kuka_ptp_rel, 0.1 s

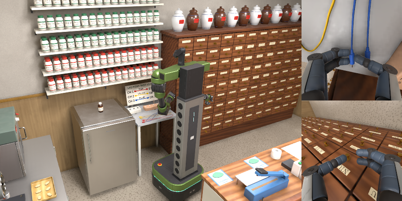R joints 69 -11 112 142 27 49, 222 -710 55, 17 -64 -75, 8 77 -64, 20, tips 0 -19 130, 12 18 131, -12 18 131. L joints -55 23 79 144 78 59, 461 -203 -1, 4 -1 -100, 100 7 4, 7, tips 0 13 128, 12 -11 129, -12 -10 130. Torso joints 500. Base. Camera -1659 1605 1385, 73 -54 -41, -60 -80 0

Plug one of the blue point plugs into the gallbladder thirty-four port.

R: GRIP(20.1)
L: PTP_REL {A1 0.05, A2 0.04, A3 0.22, A4 0.05, A5 0.18, A6 -0.19}
L: GRIP(0.0)
L: SET_thumb({thumb_x 0.0, thumb_y -1.9, thumb_z -1.3})
L: SET_index({index_x 0.0, index_y 1.4, index_z -0.8})
L: SET_middle({middle_x 0.0, middle_y 1.3, middle_z -0.7})
